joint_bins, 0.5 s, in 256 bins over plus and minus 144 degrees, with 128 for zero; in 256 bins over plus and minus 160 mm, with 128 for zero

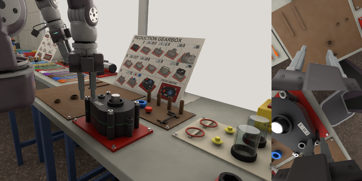R joints -19 3 37 125 -1 14 134, 287 -112 980, 0 -1 -100, -92 40 0, 21. L joints 9 -7 38 118 35 22 -77, 374 192 1047, 25 -17 -95, -59 -80 -1, 57. Torso joints 777. Base. Camera 13 -607 1168, 66 69 -30, 73 -69 3

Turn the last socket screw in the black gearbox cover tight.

128 129 127 128 128 128 71 57 128 128 128 128 128 128 128 154 128 128 128 128
